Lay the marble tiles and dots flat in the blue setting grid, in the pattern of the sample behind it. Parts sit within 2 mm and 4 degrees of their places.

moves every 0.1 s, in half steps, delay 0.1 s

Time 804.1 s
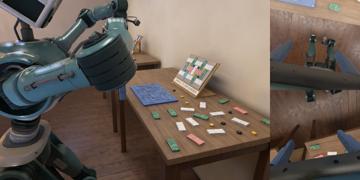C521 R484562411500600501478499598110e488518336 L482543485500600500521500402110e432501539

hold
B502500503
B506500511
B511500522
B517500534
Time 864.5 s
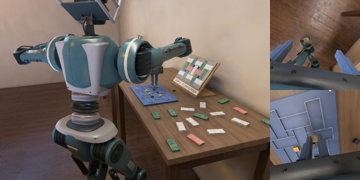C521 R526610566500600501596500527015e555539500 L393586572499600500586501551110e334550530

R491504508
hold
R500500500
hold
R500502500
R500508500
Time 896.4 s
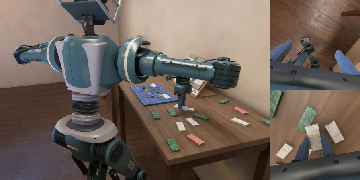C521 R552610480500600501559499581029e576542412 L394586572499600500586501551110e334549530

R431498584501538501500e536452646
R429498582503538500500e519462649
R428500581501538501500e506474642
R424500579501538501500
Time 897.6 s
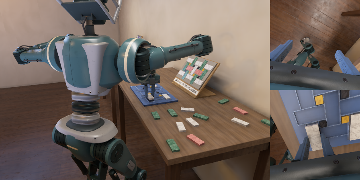C521 R517611516499600501596501527029e574533472 L393586572499600500586501551110e334549530

hold
R501508499499500499500
R501516499
R500518500
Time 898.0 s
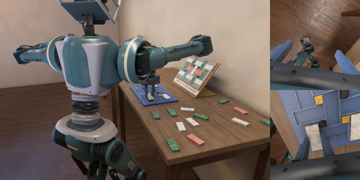C521 R517613516499600500596501527029e574534473 L393586572499600500586501551110e334549530

R500514500
R500510500
R500506500
hold
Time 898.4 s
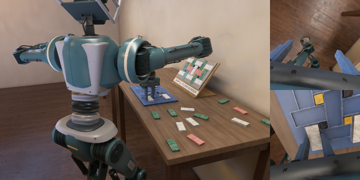C521 R517615516499600500596501527029e574535473 L393586572499600500586501551110e334549530

R500502500500500500510
R500502500500500500508
hold
hold
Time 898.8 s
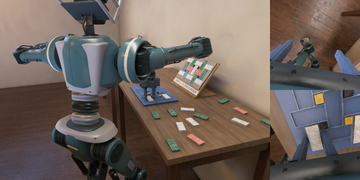C521 R517615516499600500596501527037e574535473 L393586572499600500586501551110e334549530

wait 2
R500488500
R503478497500500500504
R516476482501498499500
R533480460
R558486436
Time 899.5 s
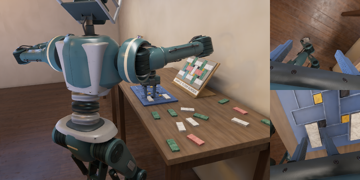C521 R519611514500600501596500528041e576533467 L393586572499600500586501551110e334549530

R572490422500498500500
R579494415e522506356
R581496416499498499500e508512353
R579498415499498499500
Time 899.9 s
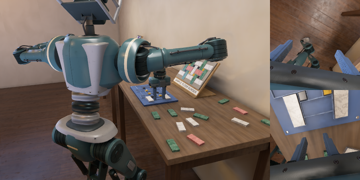C521 R534609498500600501596500529041e581535437 L394586572499600500586501551110e334549530

R578500414
R576502412500498500500
R574502409
R567504405497498500500e423556363
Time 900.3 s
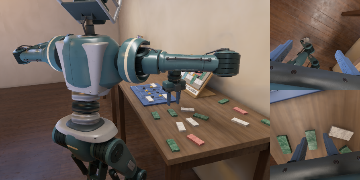C521 R550610480499600503595500531041e572544404 L393586571499600500586501551110e334549530

R560506401e412552377
R550512407499498499500e411540402
R540516414499498499500e416526422
R525516440
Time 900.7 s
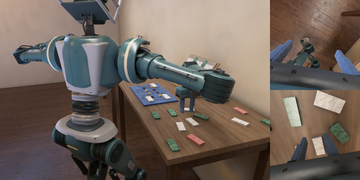C521 R562611461500600503595499532041e553553382 L393586571499600500586501551110e334549530

R512514463
R506508483
R503502494
hold
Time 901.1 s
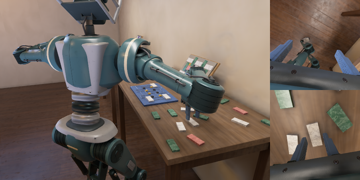C521 R564614454500600503594499533041e548554379 L393586572499600500586501551110e334549530

hold
R499510501
R499520501
R500520503499498501500
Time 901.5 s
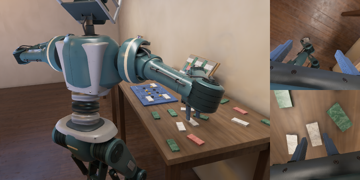C521 R564615454500600502595499533041e549553379 L393586572499600500586501551110e334549530

R501516501
R500512500500500500500
R499508499
hold
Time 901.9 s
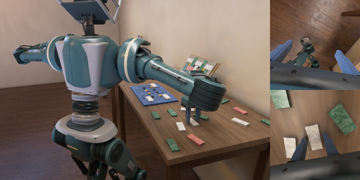C521 R564618454500600502594500533041e550553380 L393586572499600500586501551110e334549530

hold
R500500500500500500460
hold
R500502500
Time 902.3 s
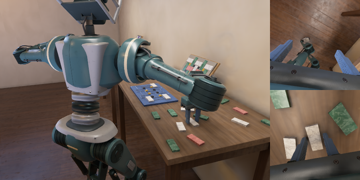C521 R564618454500600502594500533033e550553380 L393586572499600500586501551110e334549530

hold
hold
hold
R500490500
R499478504e500506503
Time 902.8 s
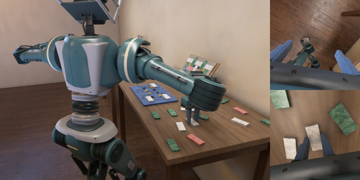C521 R564618454500600502594500533029e550552379 L393586572499600500586501551110e334549530

R491466522e517504514
R481462546e542496532
R471470570500502500500e570482561
R462482587e586470586
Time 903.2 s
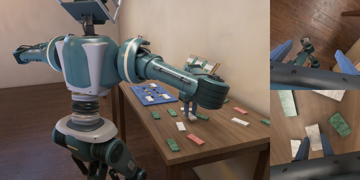C521 R560611463500600502595500532029e558552386 L393586571499600500586501551110e334549530

R455490594
R453494595
R452498594503502500500
R450500593
